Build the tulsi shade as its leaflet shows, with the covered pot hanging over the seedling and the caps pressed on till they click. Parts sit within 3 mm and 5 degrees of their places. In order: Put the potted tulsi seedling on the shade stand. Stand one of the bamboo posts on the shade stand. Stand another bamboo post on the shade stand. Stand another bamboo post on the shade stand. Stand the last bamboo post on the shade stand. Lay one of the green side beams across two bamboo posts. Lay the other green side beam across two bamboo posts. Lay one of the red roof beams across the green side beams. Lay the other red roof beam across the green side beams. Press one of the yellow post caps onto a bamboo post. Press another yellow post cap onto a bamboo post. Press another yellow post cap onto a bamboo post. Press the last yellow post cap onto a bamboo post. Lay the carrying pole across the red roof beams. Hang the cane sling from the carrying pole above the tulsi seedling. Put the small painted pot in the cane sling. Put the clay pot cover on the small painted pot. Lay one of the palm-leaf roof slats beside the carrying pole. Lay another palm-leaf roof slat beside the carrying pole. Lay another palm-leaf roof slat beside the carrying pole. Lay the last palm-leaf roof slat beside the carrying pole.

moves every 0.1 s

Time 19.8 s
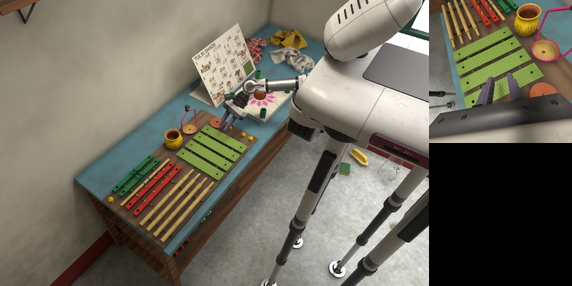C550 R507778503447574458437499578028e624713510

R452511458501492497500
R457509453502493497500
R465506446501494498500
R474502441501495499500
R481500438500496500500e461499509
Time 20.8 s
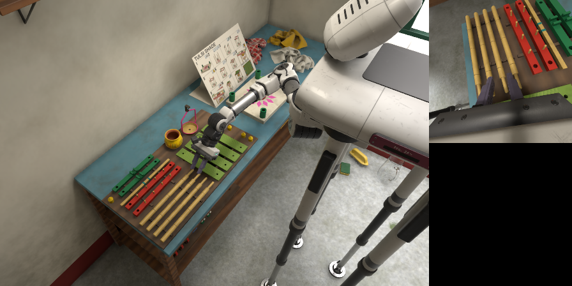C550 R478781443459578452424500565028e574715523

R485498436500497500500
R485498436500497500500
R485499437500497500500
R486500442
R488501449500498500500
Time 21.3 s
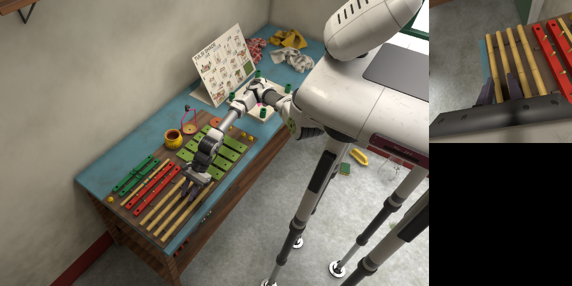C550 R470781410462578450421500561028e546728512

R491505462
R495512479
R498513492
R499508498499499501500
hold
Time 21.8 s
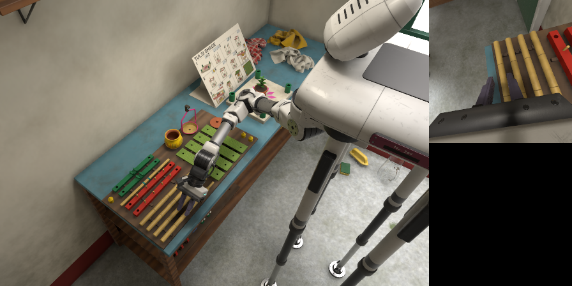C550 R467785398462578449420500560028e537734505

R500501500500500500500
hold
hold
hold
R499505501
R498511501
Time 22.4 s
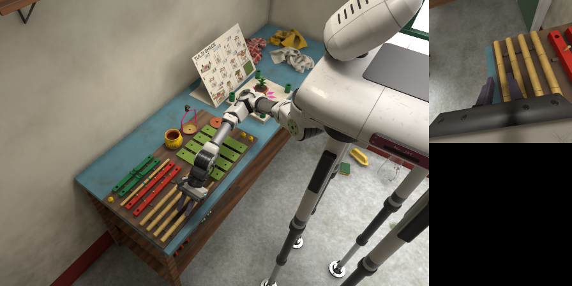C550 R467786398462578449420500560028e538735505

R498516501
R499518501
R500519501
R500517500
R500511499
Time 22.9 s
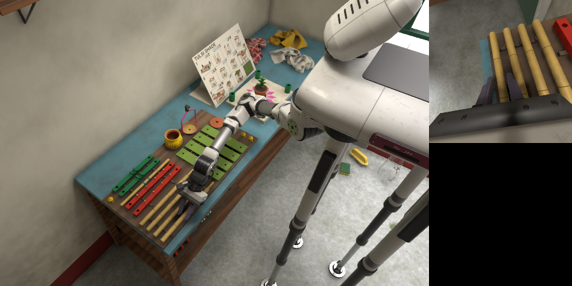C550 R467795399462578449420500560028e539738504

hold
hold
R500500500500500500472
hold
hold
hold
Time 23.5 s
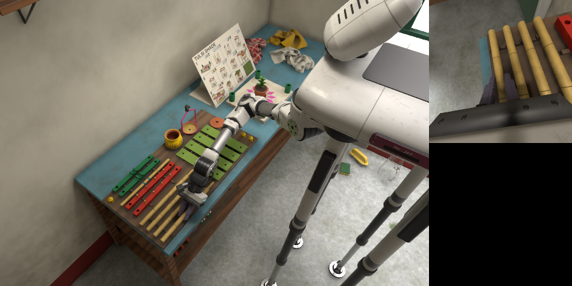C550 R467797399462578449420500559017e539739503

hold
hold
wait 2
R500485501
R501471503
R507466515502500499500
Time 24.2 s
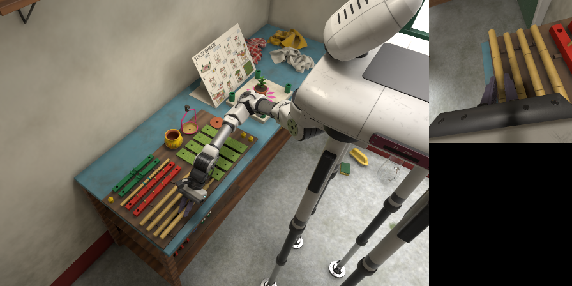C550 R467791399462578449420500560016e539736505

R513470529503500498500
R520477545504500496500
R524484555505500495500
R526488560506500495500
R527490561506500495500
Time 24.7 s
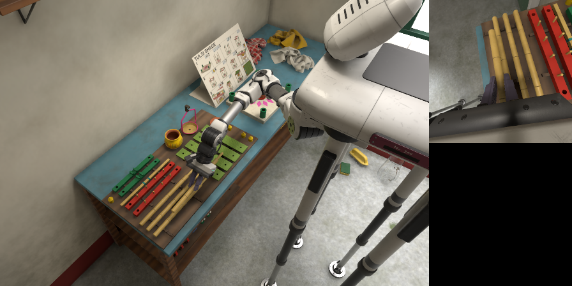C550 R478778426467584457420500560016e554719518

R527490561506500495500
R527489561506500495500
R526489561506500495500
R526489561506500495500
R526489561506500495500
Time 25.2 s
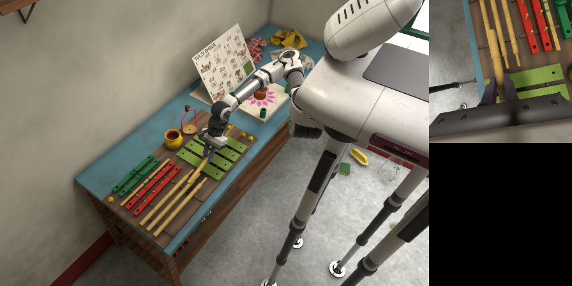C550 R492772458475591466420500560016e579700525

R526489562506500495500
R526489562507500494500
R526489562507500494500
R526489562508500494500
R527490562509501493500e526481491
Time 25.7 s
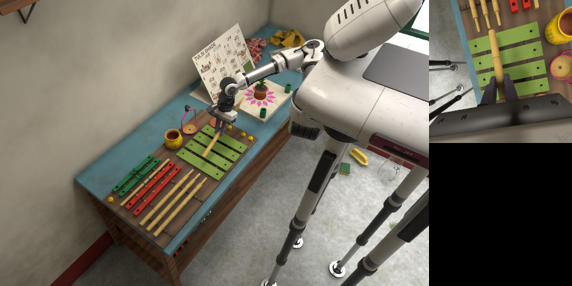C550 R506766490484596478420501560016e600686522

R527490563510501492500e520481492
R527490563511500491500e514479493
R528490563512500491500e508476493
R528491563513501490500
R528491564513501490500
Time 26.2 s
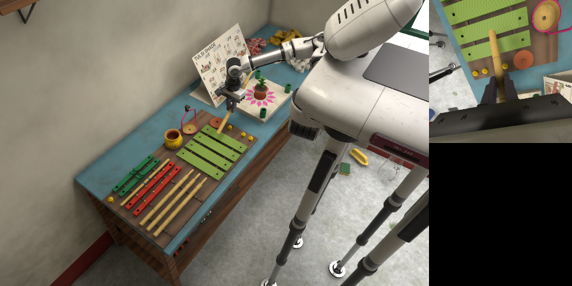C550 R520760523500600498421501562016e607676518

R528490564513500490500
R528490564513500490500
R528489564514500489500
R528489564514501489500
R527489564514500490500e496500501
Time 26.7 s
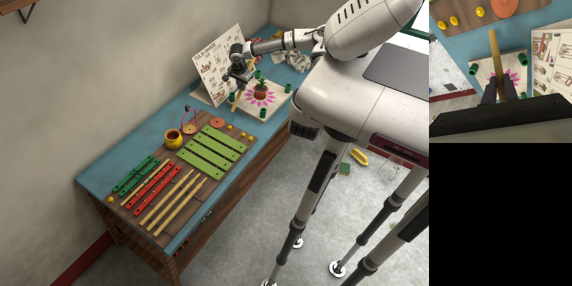C550 R535754556518596520422501562016e606667516

R527488564514500490500e498508503
R528489564513500490500
R528488564514500490500
R527488563514500490500
R527487563514500490500
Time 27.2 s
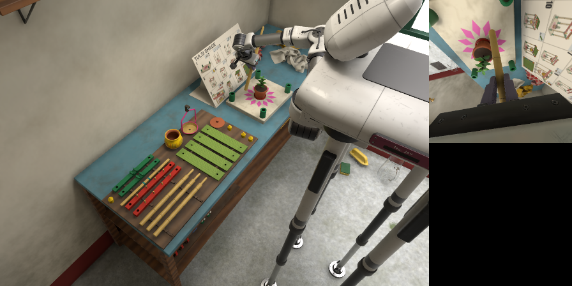C550 R550748589534584541422501563016e602669518

R527488564514500490500
R526488563514500490500
R524489560513500490500
R521493551511500491500
R517500540509500493500
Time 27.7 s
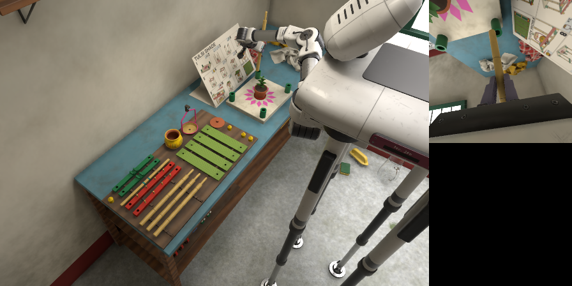C550 R563742618548567556423501564016e593674521

R509508525506499496500
R503514512
R500511504
R499506501501500500500
hold
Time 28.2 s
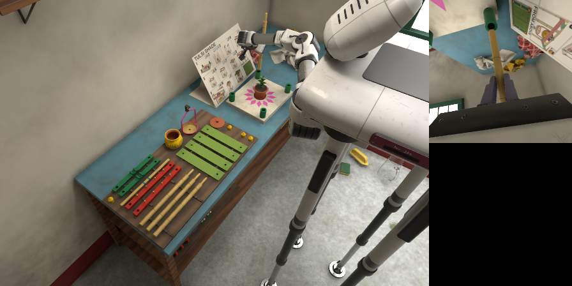C550 R564746623549564559423500564016e590679523

hold
hold
R499501500
R498503499
R498504498
R498504498500500499500
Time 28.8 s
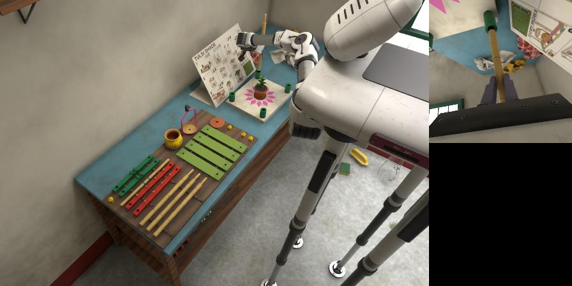C550 R564748623549564560423500564016e590679523

R498504499
R499505499
R500506500
R501506500
R500506500
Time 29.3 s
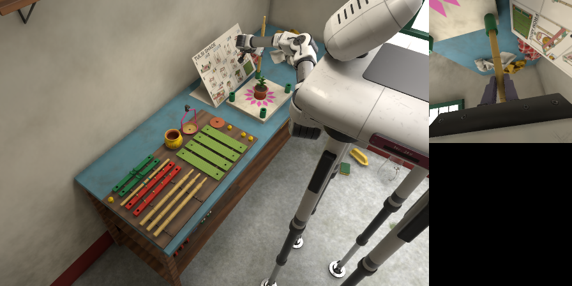C550 R563750623550563560423500564016e589681523

R500506500
R500506500
R500505500
R500505500
R500505500
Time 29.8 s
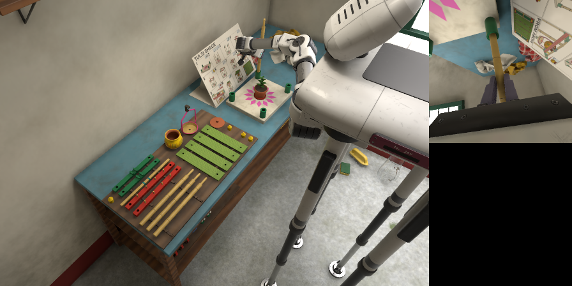C550 R563753623550563560423500564016e589682523

R500506500
R500506500
R500506500
R500505500
R500505500
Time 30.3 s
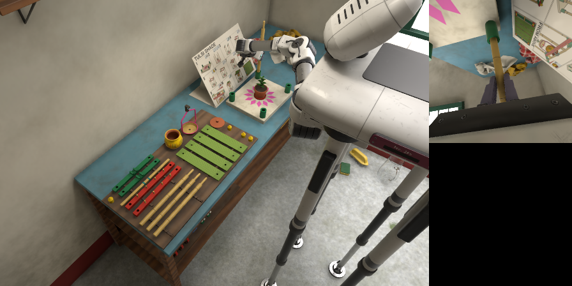C550 R563756623550563560423500564016e588684524

R500505500
R500506500
R500506500
R500506500
R500505500
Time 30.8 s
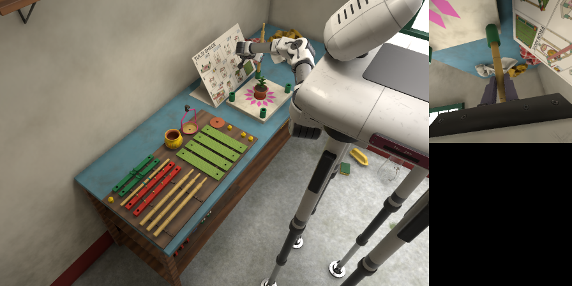C550 R563760623550563560423500564016e588686524

R500505500
R500506500
R500505500
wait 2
R500502500500500500528
hold
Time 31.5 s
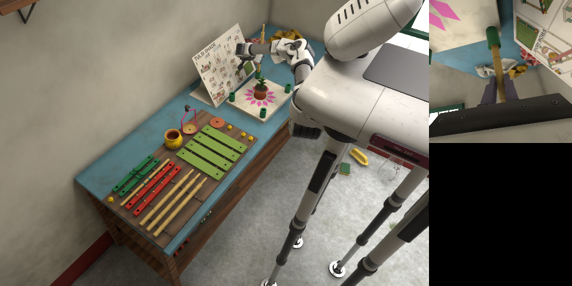C550 R563761623550563560423500564016e587687524

hold
R500502500
hold
hold
R495497494
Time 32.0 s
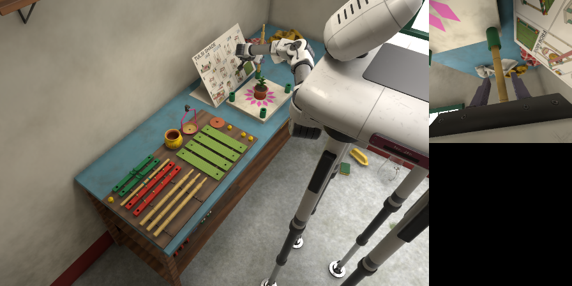C550 R563762623550563560423500564044e587687524

R487493484
R479492472498500502484
R474495461494500505500e507486498
R471500451488500508500e513487496
R469505443484500512500e517491496
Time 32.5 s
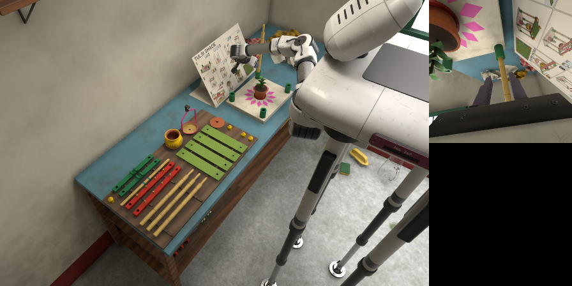C550 R552760607545571555423500563029e591681523

R468507439481500514500
R468508437480500515500
R468508436479499516500
R468507436479499516500
R468507436479500516500
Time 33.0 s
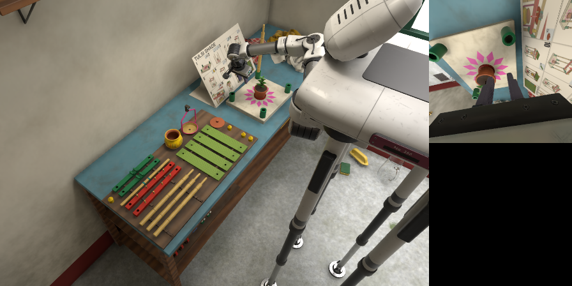C550 R536764574522594526421501562028e600679521

R467506436479500516500
R467505436479499516500
R467505436480499515500
R468505436481500515500
R467504436482500514500e509530499
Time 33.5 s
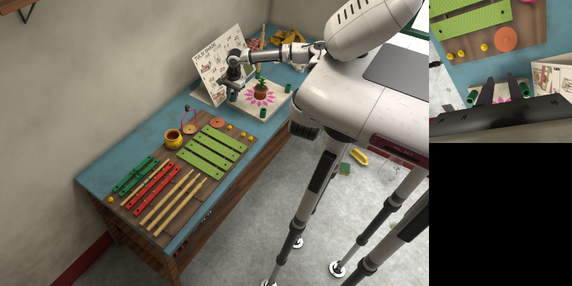C550 R519767541496600492420501560028e607688520

R469504437484500512500
R470505437487499510500
R471506438490499508500
R471506438492500506500
R473506439493501505500
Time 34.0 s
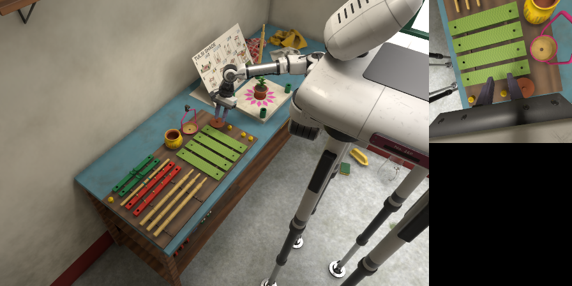C550 R506769512481594473420501559028e605700521

R473506439494500504500
R474506440496500504500
R474506440496500504500
R474506440495500504500
R474507440495500503500
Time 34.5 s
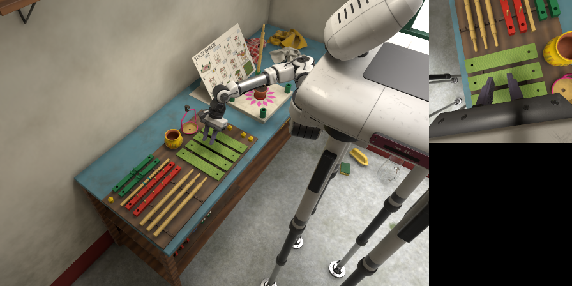C550 R490773477474590464420501560028e592706523

R474507440495500503500e460521501
R474506440496500504500
R474506441496500504500
R474505441496500504500
R474506441495500503500
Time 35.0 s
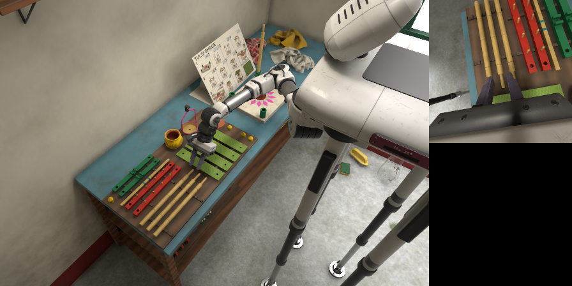C550 R476777445469585458420500560028e569716522

R473506441495500504500
R473506441496500504500
R474506441496500504500e454528476
R476507446496500503500
R478508454497501503500
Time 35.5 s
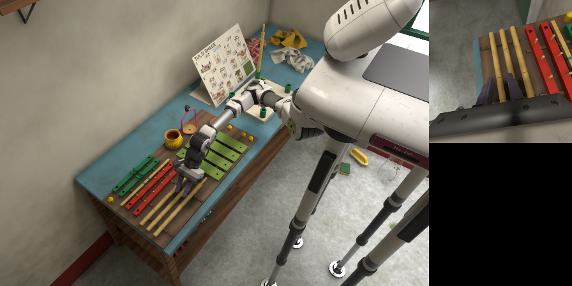C550 R463781414465580451419501559028e544729511

R484510467498501503500
R492514482
R496513495
R499508499
hold
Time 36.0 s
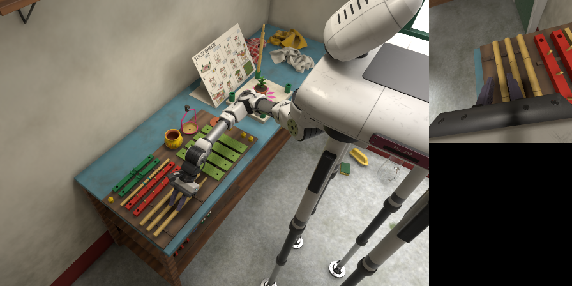C550 R459786404462578450420500560028e538736505

R500501500
hold
hold
R500508500
R500515500499500499500
R500519500
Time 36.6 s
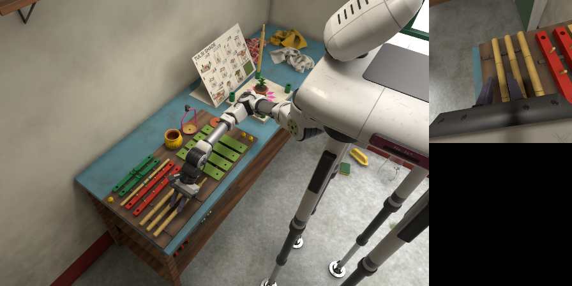C550 R459790404463578450420500560028e538737504

R500518501
R500516500
R500513500
R500509500
hold
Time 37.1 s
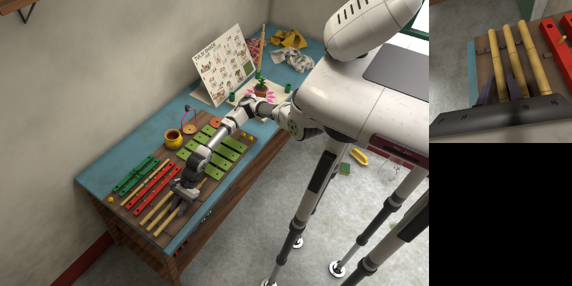C550 R459797404463578449420501560028e539740503

hold
R500499500500500500472
hold
hold
hold
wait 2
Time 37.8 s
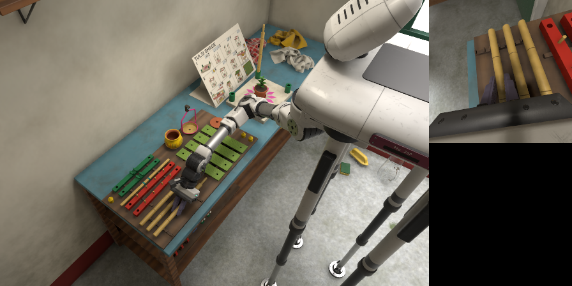C550 R459797404463578449420501560017e539740503

hold
hold
R500486500
R501472503
R505466514503499499500
R511469527506498497500
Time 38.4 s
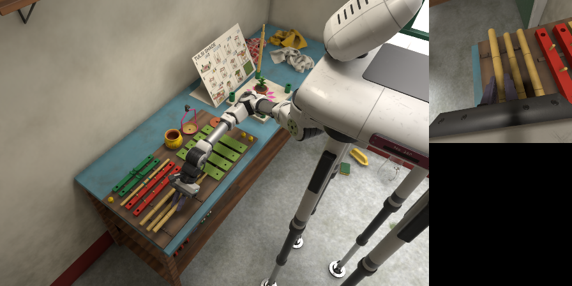C550 R460788407463579450420500560016e539735506

R517475543509497496500
R522482555511497495500
R524486561512497494500
R525487561513497494500
R524486561513496494500
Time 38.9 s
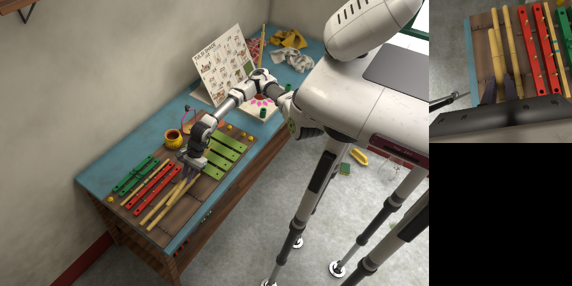C550 R470778434472589465417496555016e551715518

R524486561514496494500e529463514
R524486562514497494500e532466512
R524486562513497494500
R524485562513497494500
R524484562513496494500
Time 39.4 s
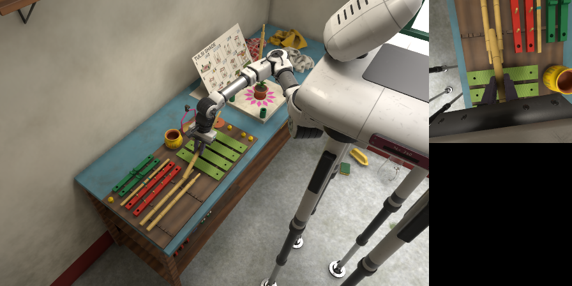C550 R483769466483597485413492549016e567697524

R524485562514496494500
R523486562514497494500
R523486563515497494500
R524485563516496493500
R524485563517496493500
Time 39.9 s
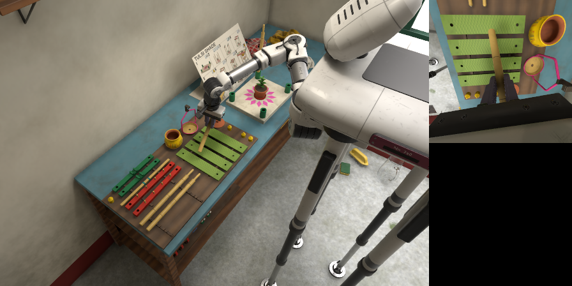C550 R495761499494599510409490540016e581680524

R524486563517496492500
R524486564518496492500
R524485563518495492500
R523485563518495492500e513483494
R523485563518495492500e517500498
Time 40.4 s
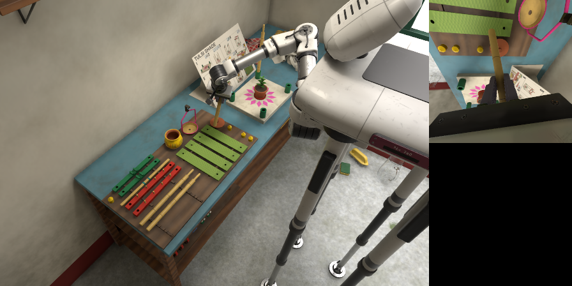C550 R507753532505591540405492529016e589668520

R522484563519495493500e516501498
R523484563519495493500e514496496
R522484562519496493500e514503498
R521485558517496493500e513506499
R518491549515496494500e508503499
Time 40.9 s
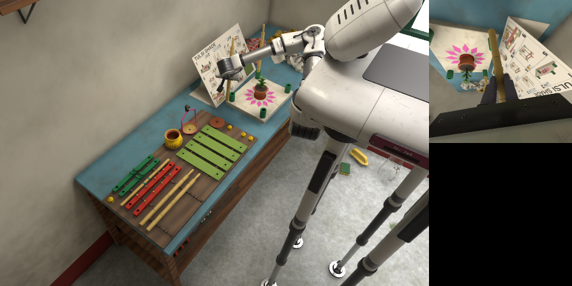C550 R519745564512573568402497520016e597669519

R514497539512497495500
R508506523508498497500
R502512511
R500512503
hold
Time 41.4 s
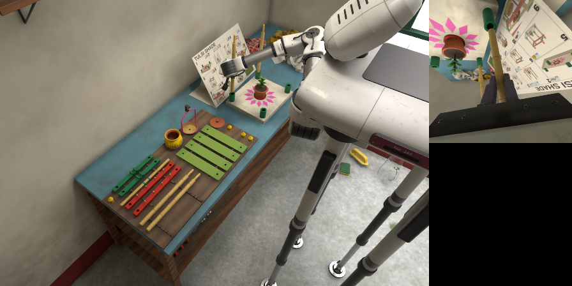C550 R523747576513563576401500517016e597671520

R500502499
hold
hold
hold
R500501500
R500502500
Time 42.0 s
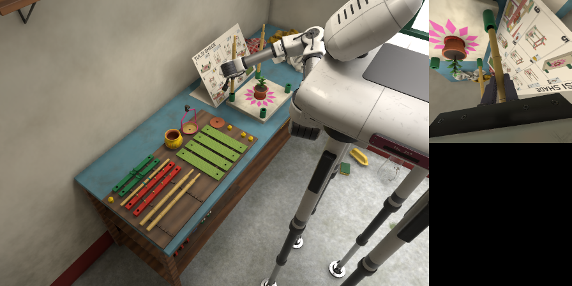C550 R523748576513563576401500517016e597672520

R500503500
R501503500
R501504500
R500505500
R499505500
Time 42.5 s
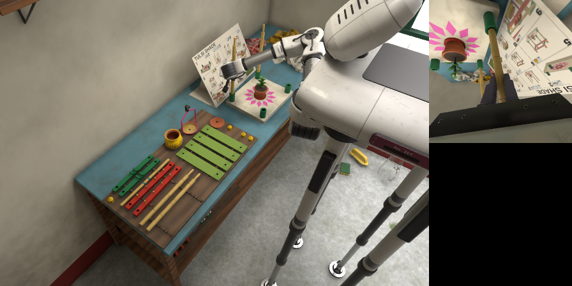C550 R523750576513563576401500517016e597673520

R500505500
R500506500
R500507500
R500509500500500500500
R501511500
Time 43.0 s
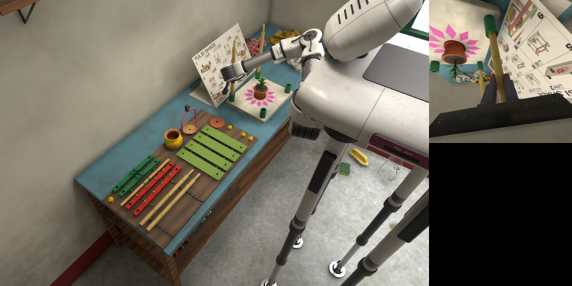C550 R523753576513563576401500517016e596675521

R500506500
R500504500
R500505500
R500506500
R500506500
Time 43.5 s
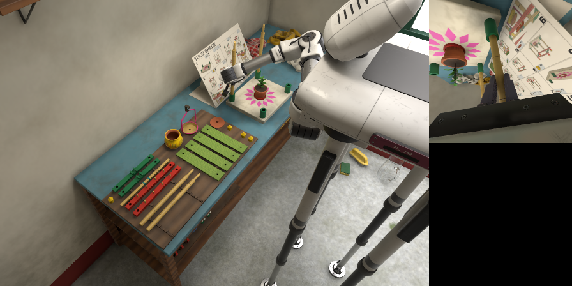C550 R523756576513563576401500517016e596676521

R500506500
R500506500
R500506500
R500505500
R500505500
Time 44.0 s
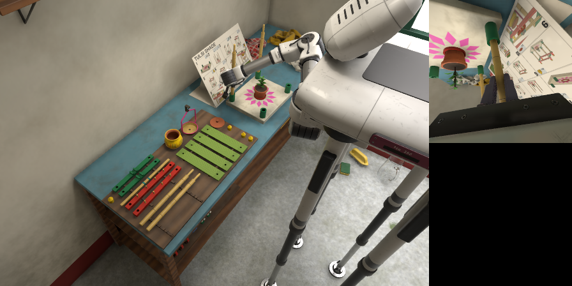C550 R524759576513563576401500517016e595678522

R500505500
R500506500
R500506500
R500506500
R500504500
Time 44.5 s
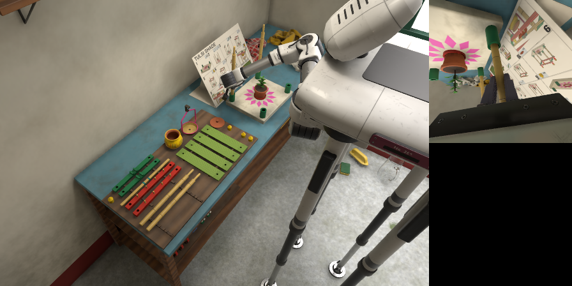C550 R524762576513563577401500517016e595680522

hold
hold
R500500500
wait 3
R500500500500500500528
hold
hold
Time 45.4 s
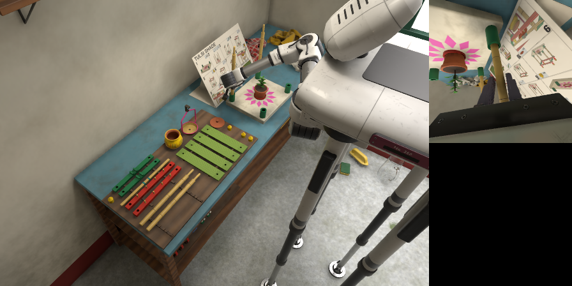C550 R524762576513563577401500517032e595680522

hold
hold
hold
R499499495
R497496482
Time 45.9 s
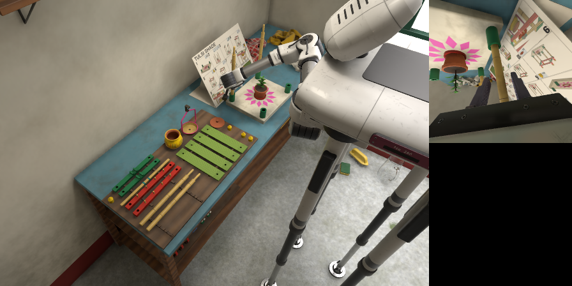C550 R523762575513563577401500517044e595680522

R493494467499500501484
R487496455495501502500
R481501447490503504500
R475507441486504505500e488512505
R472511437483504506500
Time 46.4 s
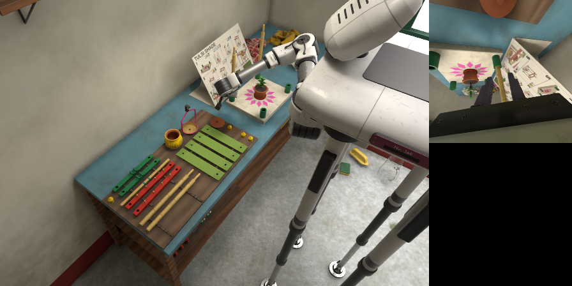C550 R514762548511575565402497520028e591681523

R471512436482505507500
R471512435482505508500
R471511435482505508500e479526503
R470511435482505507500e478527503
R470511435482504507500e475529501
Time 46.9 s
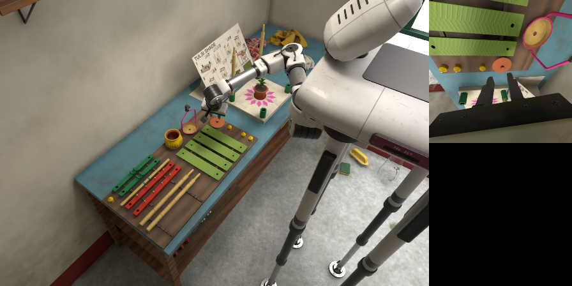C550 R499768514504593538405492531028e580692525

R470510435482504508500e475530499
R470510435482505508500e476532498
R470509435482505508500
R470509435482504508500
R470509435482504508500
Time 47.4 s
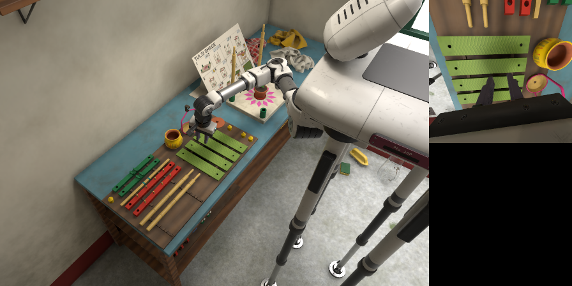C550 R484774479493599507409490541028e567708523

R470509436482504508500e475535489
R470508436482504508500e477537487
R469507436482505508500e476536484
R469507436482505508500e476535482
R469507436482504508500e477536479
